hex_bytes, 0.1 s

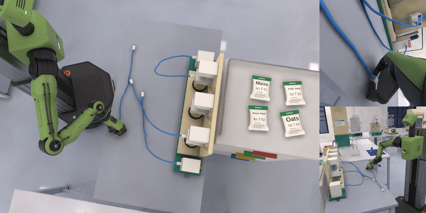R -253 1533 196, -9 82 -57, 99 0 -16, 7, tips 17 31 106, 18 63 107, 6 44 74, -10 41 66. Base. Camera 1533, -1 97 22, 100 1 0

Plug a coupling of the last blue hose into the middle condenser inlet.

800800800800800800F3580180E7FF7F87F0805800800800800800800800800800
